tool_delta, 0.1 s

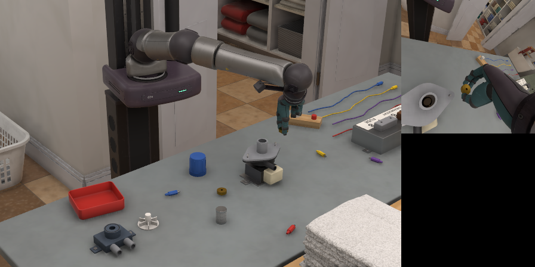R 247 884 1777, 0 100 0, 1 0 100, 19, tips 14 29 124, 24 63 126, 6 63 125, -10 42 56, -22 41 51. Base. Camera 1014, 0 45 89, 100 0 0

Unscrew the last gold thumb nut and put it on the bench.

R471528511499499523485t504527490i498485495m500488495r500501500l500500500 B500500500
